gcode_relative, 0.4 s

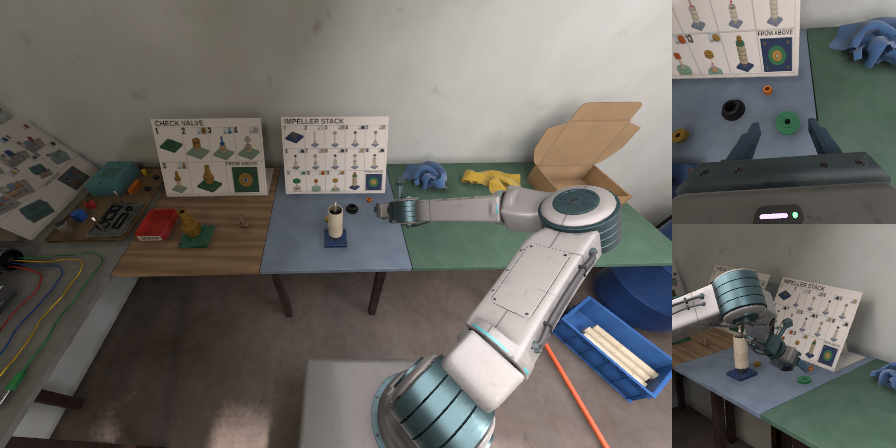R 680 -27 869, 73 8 -67, 11 -99 0, 68. Camera 3 150 1525, 67 1 -74, 1 -100 0

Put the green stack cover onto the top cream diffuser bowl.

G91 G1 X6.7 Y-4.1 Z-9.3
